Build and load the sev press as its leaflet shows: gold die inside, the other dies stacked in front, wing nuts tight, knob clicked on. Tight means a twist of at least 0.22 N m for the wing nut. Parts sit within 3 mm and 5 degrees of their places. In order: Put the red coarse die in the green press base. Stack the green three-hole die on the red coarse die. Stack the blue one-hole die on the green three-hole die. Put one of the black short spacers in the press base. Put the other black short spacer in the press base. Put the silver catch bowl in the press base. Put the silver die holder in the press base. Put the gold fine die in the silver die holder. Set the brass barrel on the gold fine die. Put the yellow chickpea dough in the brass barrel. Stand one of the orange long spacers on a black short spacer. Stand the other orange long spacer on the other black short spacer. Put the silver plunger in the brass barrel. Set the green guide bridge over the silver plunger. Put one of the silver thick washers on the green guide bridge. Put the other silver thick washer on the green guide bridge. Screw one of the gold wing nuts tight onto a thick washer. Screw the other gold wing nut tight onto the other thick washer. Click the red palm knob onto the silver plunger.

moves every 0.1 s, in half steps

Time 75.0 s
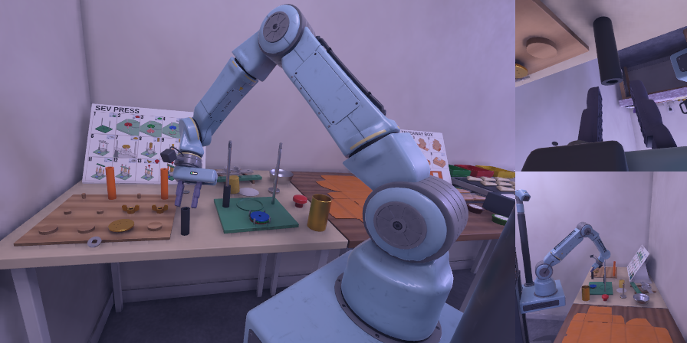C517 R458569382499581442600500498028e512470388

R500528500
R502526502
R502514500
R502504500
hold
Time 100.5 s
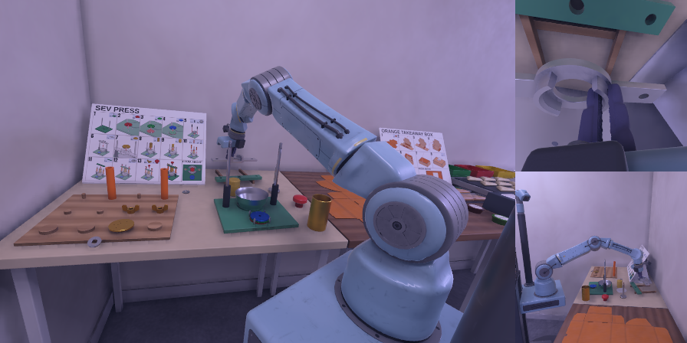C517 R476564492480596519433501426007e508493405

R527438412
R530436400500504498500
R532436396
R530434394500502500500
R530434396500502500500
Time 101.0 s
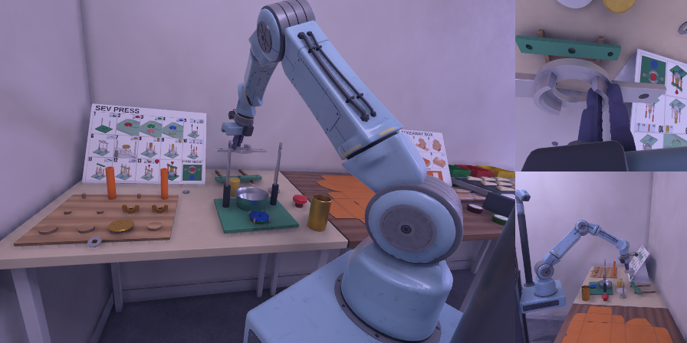C517 R485545464481596520430501428007e512465381

R530434394498504498500
R528434396498506498500e551426407
R529436402500506498500e557436413
R525444414500506500500
R518458437500504500500
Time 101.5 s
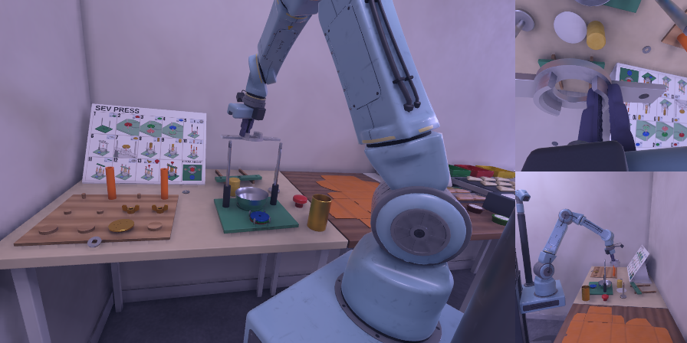C517 R493528438482596520427501432007e525446357

R512474463
R505486480500502498500
R501494490
hold
hold
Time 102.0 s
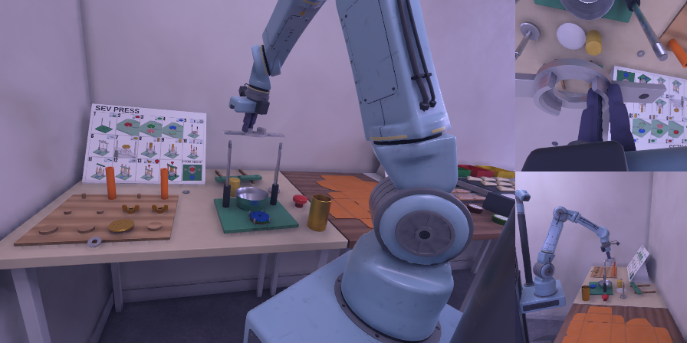C517 R495525432483596520426501433007e530443352

hold
R503502482500502500500
R506504464
R507504454502504500500
R508506456
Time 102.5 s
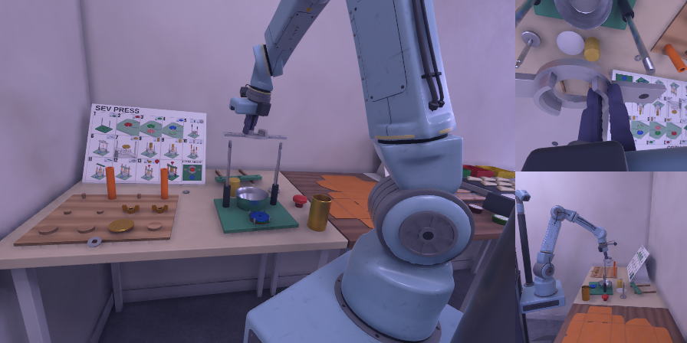C517 R495526426483596521425501434007e533441348

R506510468500502498500
R505516484500502498500
R502520496
R500522498
R500526500
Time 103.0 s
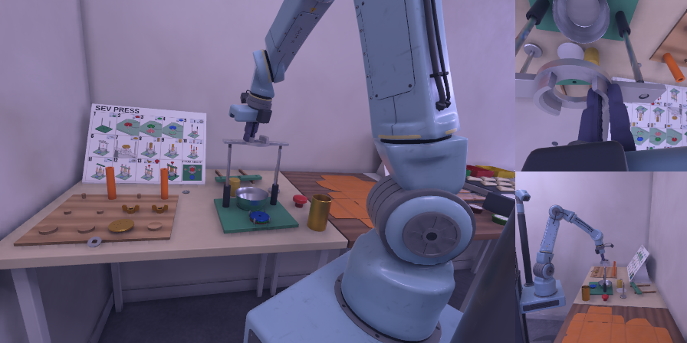C517 R496530422484596521424502435007e534441346

R500526500
R500516500
hold
hold
R502520500
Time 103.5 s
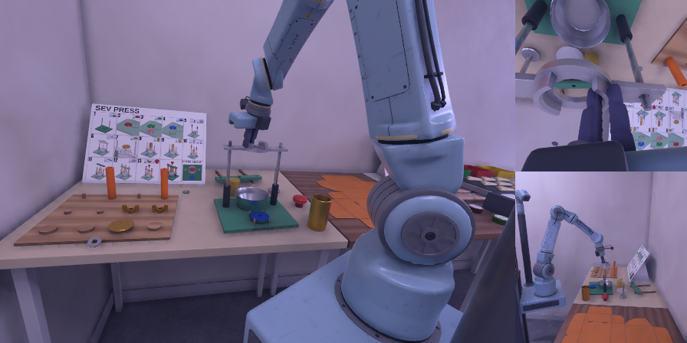C517 R496534422484596521424502435007e532442347

R502544500
R500562500
R500566500
R502568500
R502566500
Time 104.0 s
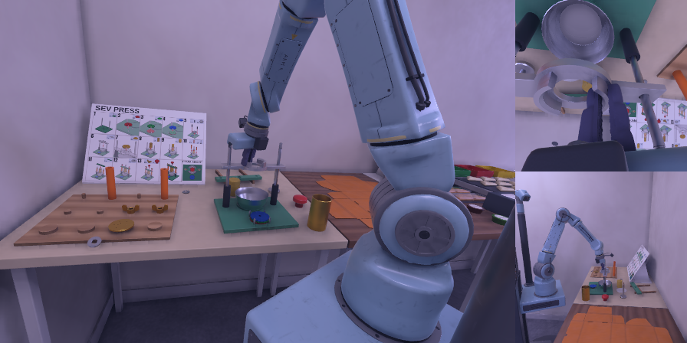C517 R496550422484596521424502435007e524446354

R502560500
R502552498
R500536500
R500522500
R500512500
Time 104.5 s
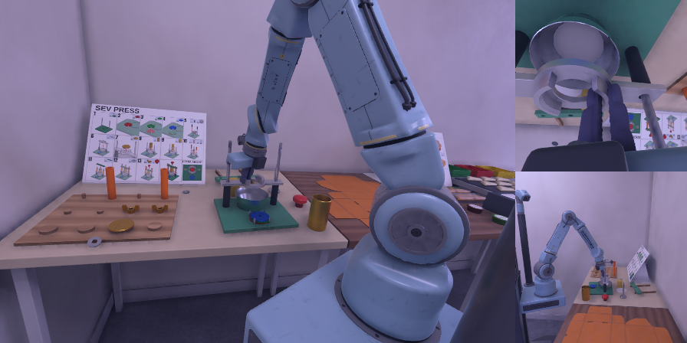C517 R496563422484596521424502435007e520450362

hold
hold
R500500500500500500510
R500500500500500500508
hold
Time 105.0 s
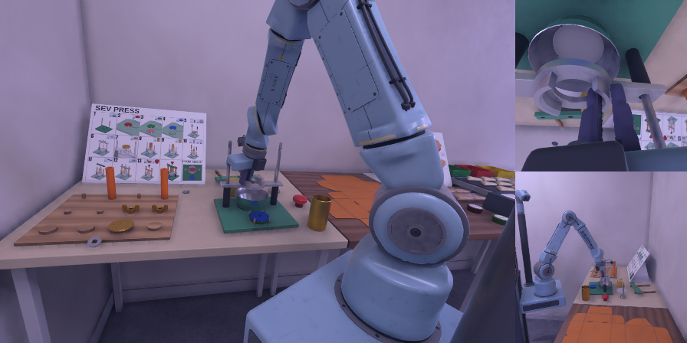C517 R496563422484596521424502435015e520450362

hold
hold
hold
R502488500
R504474502
R500462500
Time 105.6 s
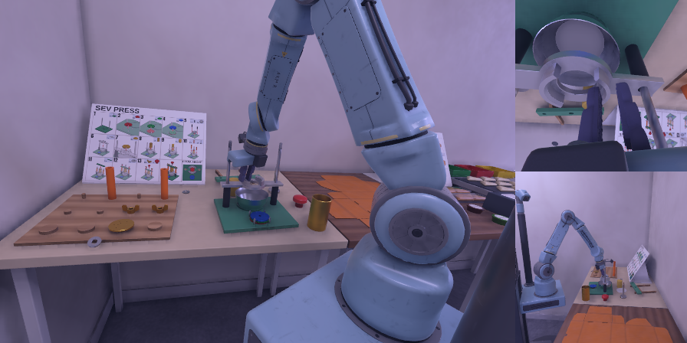C517 R497560422484596521424502435015e521449360

R494458494
R481460477
R464464460500496498540
R441476443498492496540
R422490434496490492540
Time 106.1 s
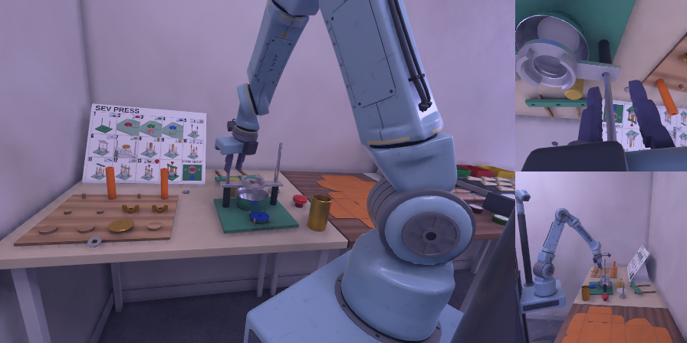C517 R487550412485597520427502432034e522446349

R410510437493486490537
R405524445493482490500
R403536453491480490500
R404544459491480490500
R402548465491480490500e430552506
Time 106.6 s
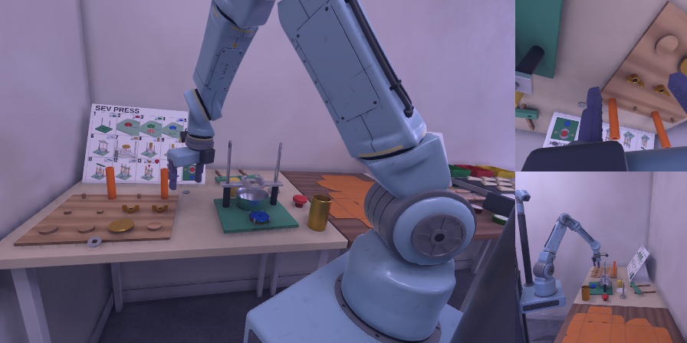C517 R464557399491599512438504422065e505455342

R402548467492482492500
R404550467492484494500
R402550465492484494500
R408546467494486494500
R418540473496488496500
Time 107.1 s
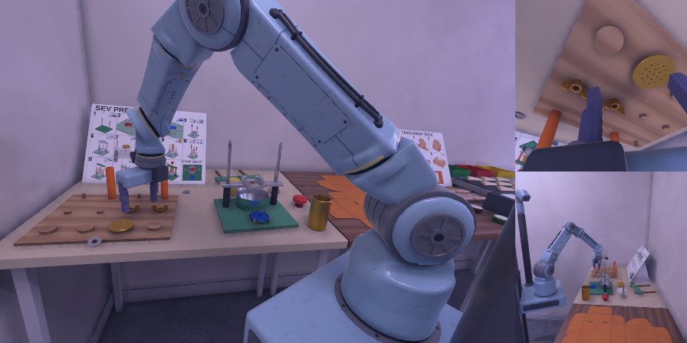C517 R435572389498600503452502413065e487472342

R437530478496492498500
R455520486496494500500
R476510493
R490506497
R496502498
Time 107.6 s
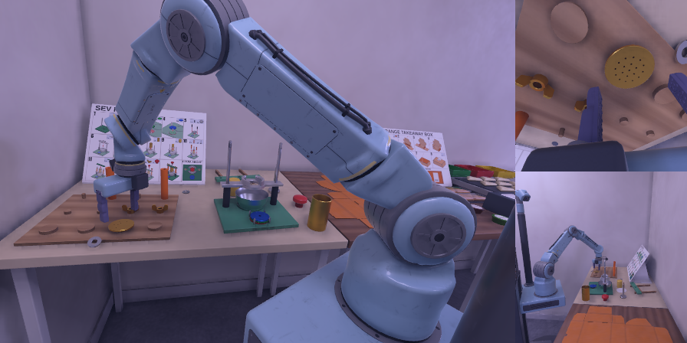C517 R427576386498600501455500411065e481480343

hold
hold
R502516498500500498500
R502530496
R500534496500498498500
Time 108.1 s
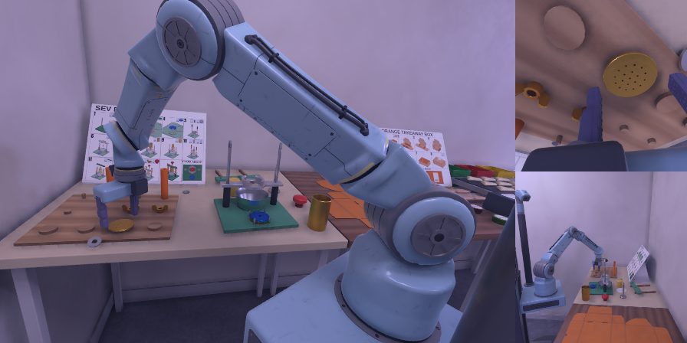C517 R427580385499600501455500411065e479482343

R500526498
R500516498
R498506496
hold
hold
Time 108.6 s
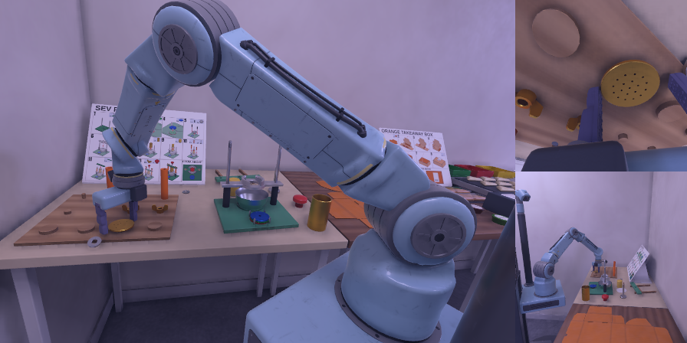C517 R426583385499600501456501410065e478484343

R502500500498500500487
hold
R500500500
hold
R500500500500500500495
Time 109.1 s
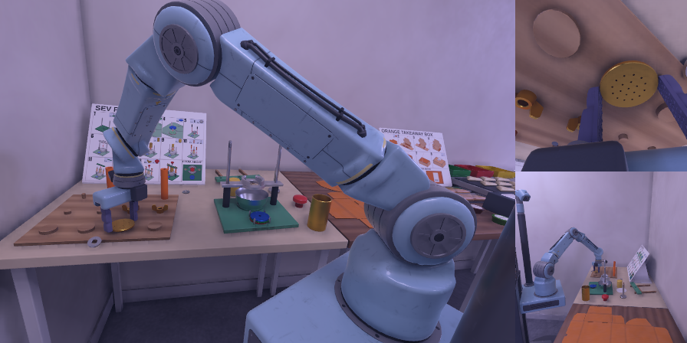C517 R427583385499600500456500410055e478484343

hold
hold
R502476502
R510450503
R533430510500494500500
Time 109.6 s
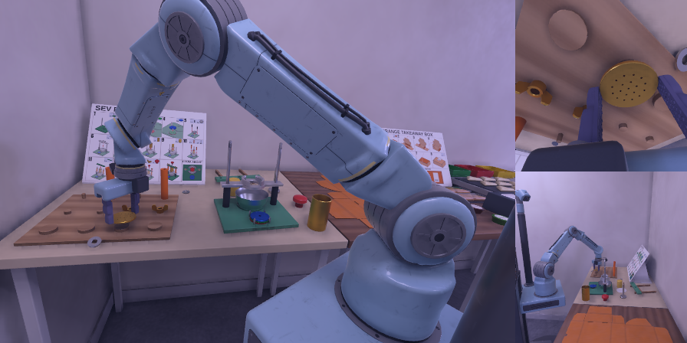C517 R427578385499600500456500410055e480480342

R555424519500488498500
R578422528500484500500
R592430531500482500500
R598436533500478498500
R602438534500476498500
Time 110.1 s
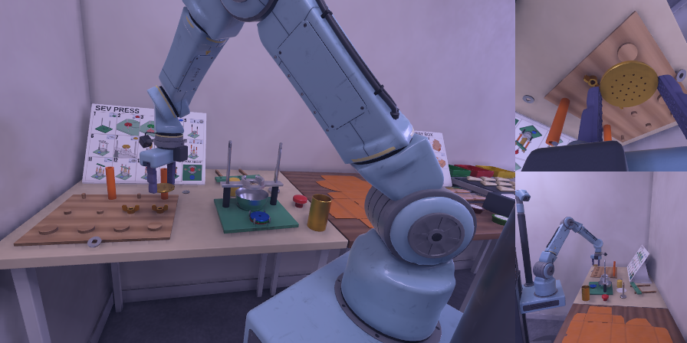C517 R448558392499600501470500405055e497462345

R604444536500474500500
R606446540500470500500
R607452544500468498500
R605458548500466498500
R599468557500466500500
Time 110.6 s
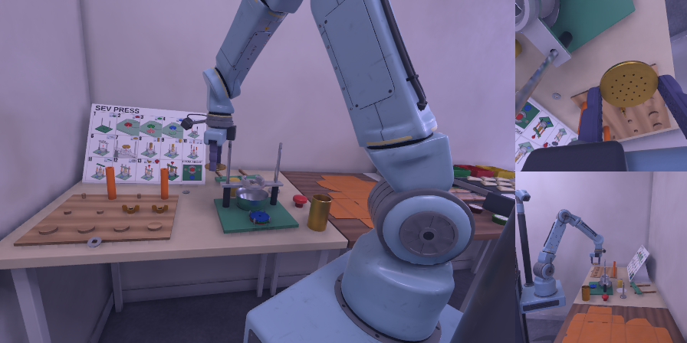C517 R479544405499600501501501400055e518448350

R594478567500464500500
R581498580500466498500
R565518588500468498500
R545540590500474500500
R533554580500482500500
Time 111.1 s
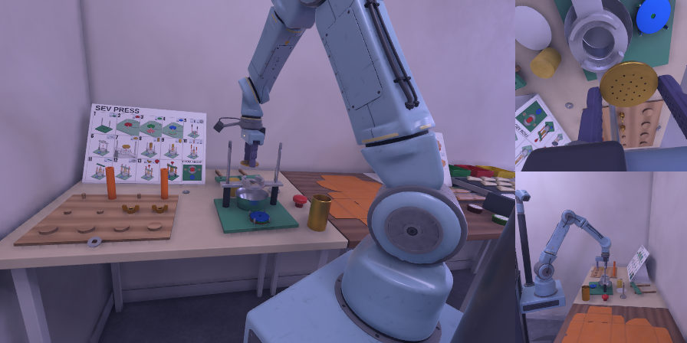C517 R497548427500600500529500404055e524449364

R521554555
R512544527
R507526510
R502514504
hold
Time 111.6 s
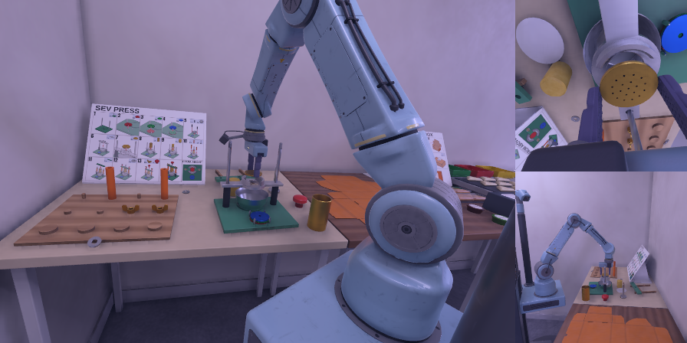C517 R500557433500600500531500405055e521455373

hold
hold
R502510498
R502520496
R502522498
R500520500
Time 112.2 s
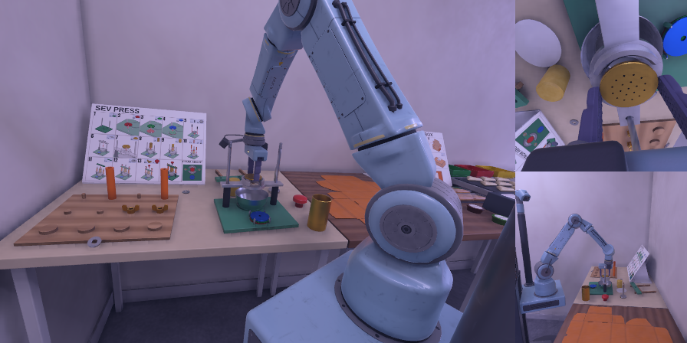C517 R500559433500600500531500405055e520456374

R500520500
R500518500
R500510500
R500504500
hold
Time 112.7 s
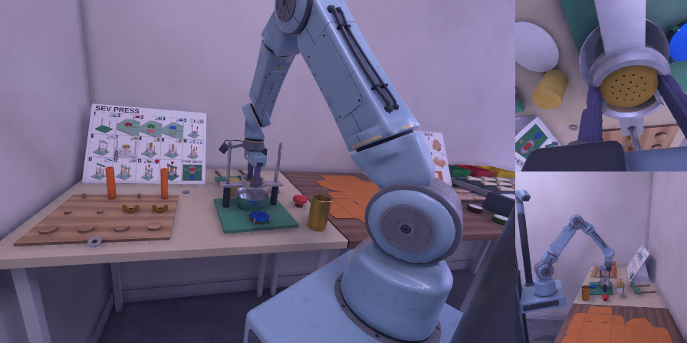C517 R500564433500600500531500405055e518457376

hold
R500500500500500500510
R500500500500500500508
hold
hold
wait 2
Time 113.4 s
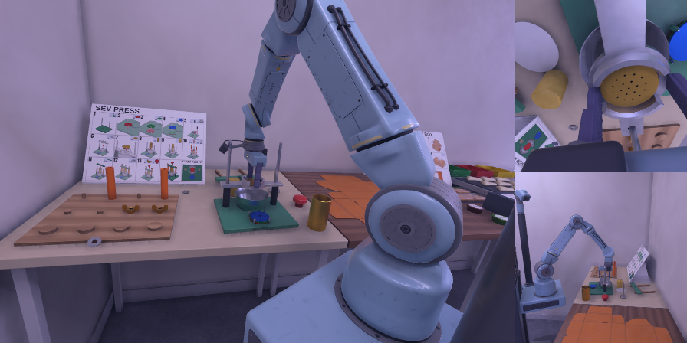C517 R500564433500600500531500405063e518457376

R500484502
R500464502
R504438498
R514422491500500500503
R531424476500498500500
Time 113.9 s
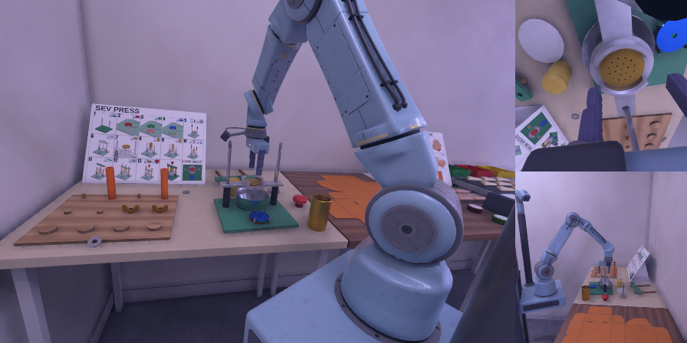C517 R500554432500600500531500405063e523452370

R548438463500496500500
R571460448500492500500
R591482441500490500500
R603510442500486500500
R607534450498484500500
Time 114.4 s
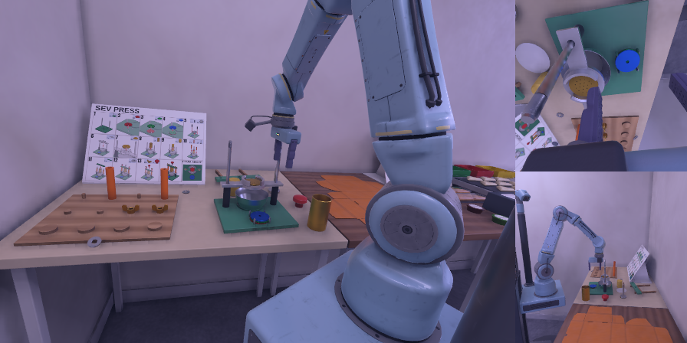C517 R522543419499600501539501408066e540441357

R604552462498486498500
R593556473500488498500
R575550480500492498500
R551536487
R528520492
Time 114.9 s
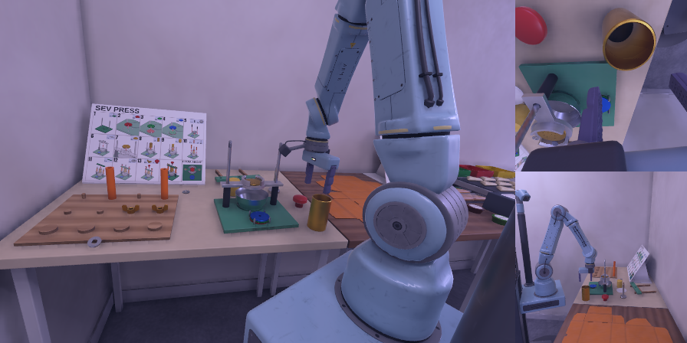C517 R544556412500600500547500412066e546441361

R510506497500500500500
R500500500
hold
hold
hold
R512516507500500500497
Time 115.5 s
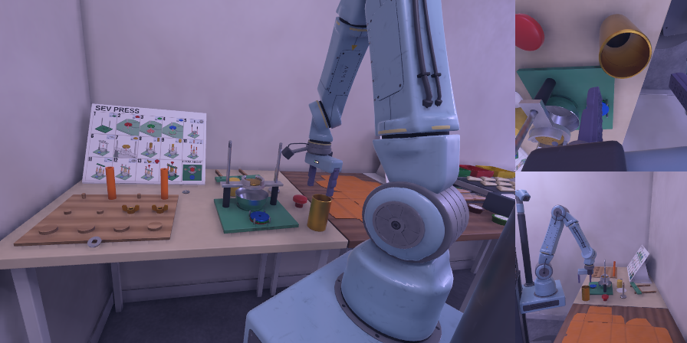C517 R545557412500600500548500412066e546441362

R525532515
R523538513
R512534503
R504532500
R502530500
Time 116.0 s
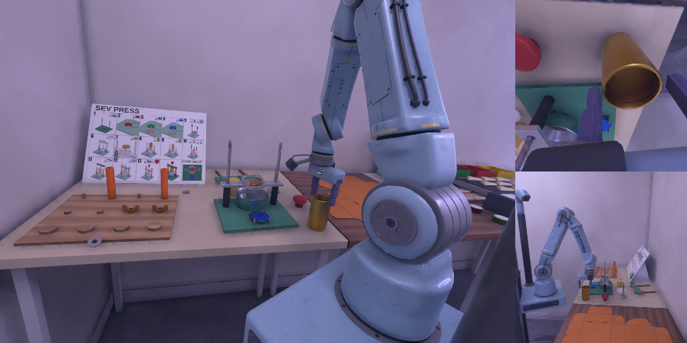C517 R549566414500600500548500412063e545445371

R500518498
R500506498
R500500498
R500500500500500498500
R500500500500500498486
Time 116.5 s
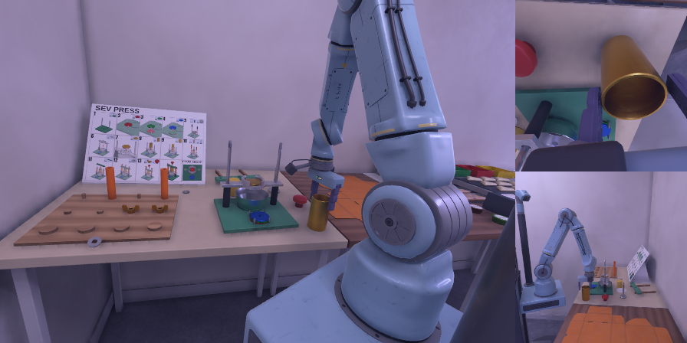C517 R549569413500600500548500412063e544446374

hold
hold
hold
hold
hold
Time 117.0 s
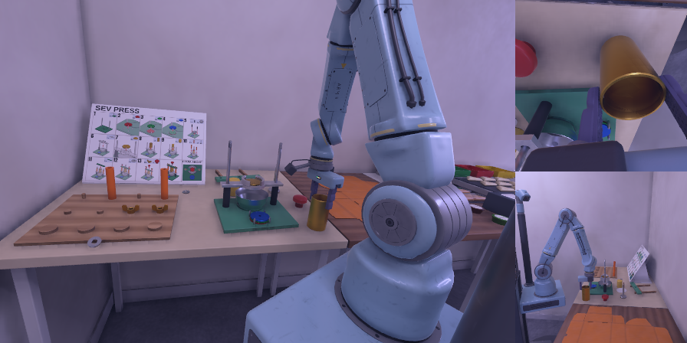C517 R549569413501600500548500412055e544446374

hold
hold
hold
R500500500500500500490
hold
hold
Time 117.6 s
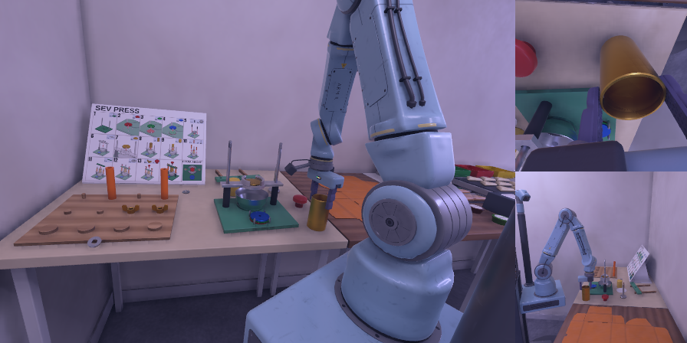C517 R549569413501600500548500412055e544446373

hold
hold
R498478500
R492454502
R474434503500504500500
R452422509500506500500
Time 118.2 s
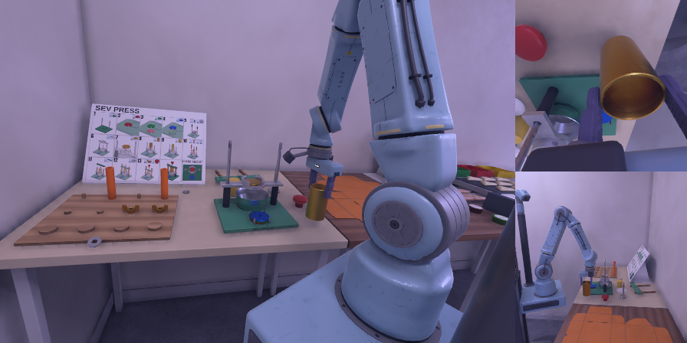C517 R545558414501600500546500411055e545443366

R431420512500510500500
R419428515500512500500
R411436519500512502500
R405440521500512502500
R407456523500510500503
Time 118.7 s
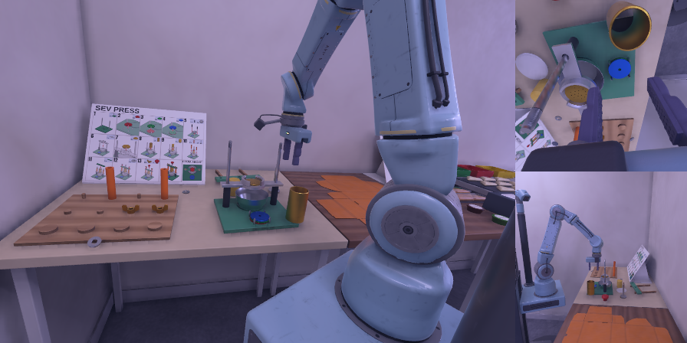C517 R522539418500600501536500407045e543440355

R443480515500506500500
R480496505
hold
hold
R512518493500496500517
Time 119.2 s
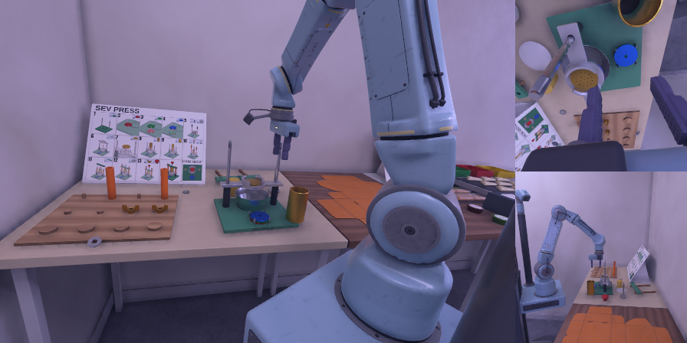C517 R518538420500600501534501406050e540441356

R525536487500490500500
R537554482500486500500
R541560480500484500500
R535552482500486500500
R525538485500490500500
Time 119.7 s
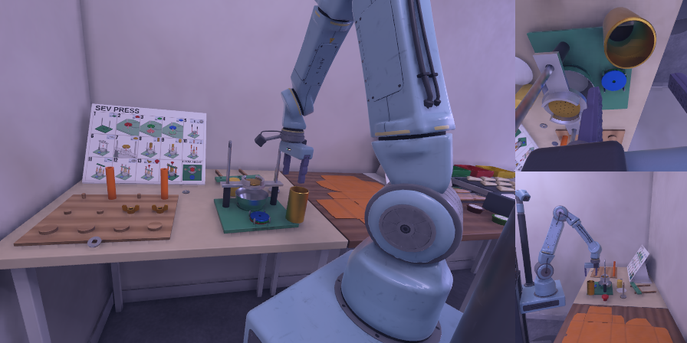C517 R527552415500600500546500411065e540442359

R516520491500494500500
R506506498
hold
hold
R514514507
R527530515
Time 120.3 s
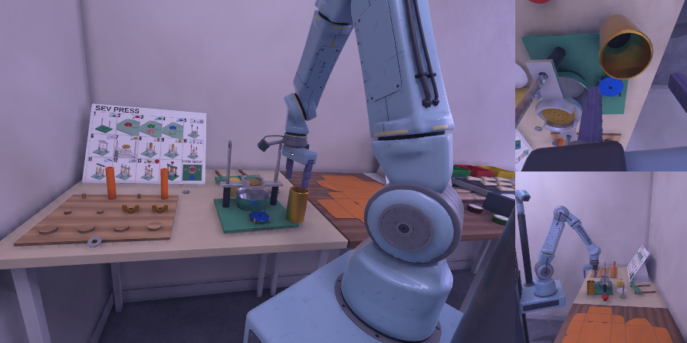C517 R529555415500600501547500412065e539443361

R523538513
R510534503
R504534500
R502530500
R502518498
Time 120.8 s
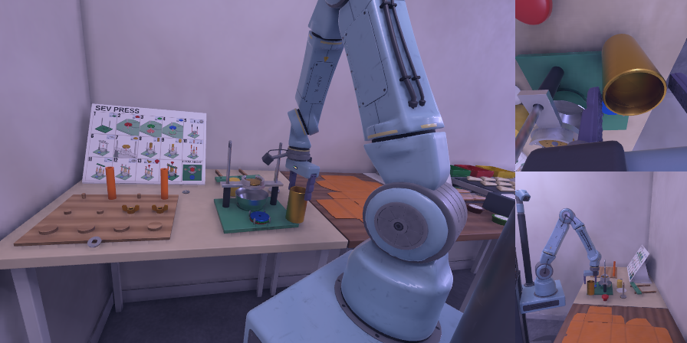C517 R532564416500600500547500412065e536447369

hold
hold
R500500500500500500483
hold
hold
